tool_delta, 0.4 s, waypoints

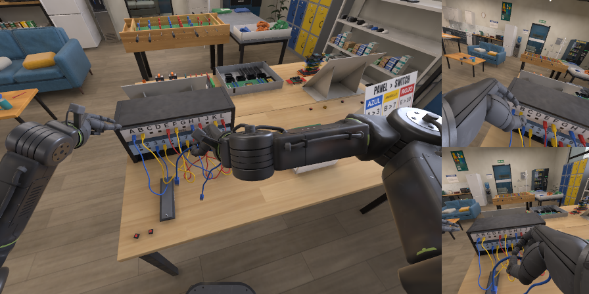R -67 327 292, -70 71 11, 16 -1 99, 0, tips 15 30 91, 16 43 92, 6 38 53, -8 36 47, -18 35 43. L -319 343 399, 51 62 60, 76 0 -64, 12, tips 13 -22 104, 13 -57 105, 6 -37 62, -8 -34 55, -18 -33 50. Base. Head 0 48. Camera 692, 0 75 67, 100 0 0

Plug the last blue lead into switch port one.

R499499501500500500501t500504498i500496497m500499502r500499502l501499502 L500501501501500499501t500500500i500500500m500500499r500500500l501500499 B500500500
